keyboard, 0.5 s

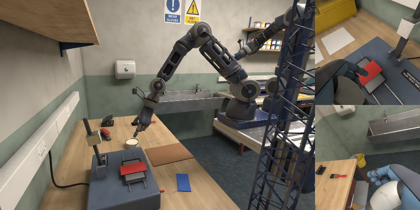R 507 25 1211, -80 47 -38, -16 44 89, 81, tips 13 -10 103, 18 89 104, 3 90 105, -11 90 102. L -99 307 664, -54 79 27, -13 -40 91, 49, tips 13 3 105, 13 -81 106, 5 -37 62, -8 -34 55. Camera 565, 0 28 96, 100 -1 0

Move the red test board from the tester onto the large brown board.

R> a1 L> d11 f78 s58 k18 q8 l7
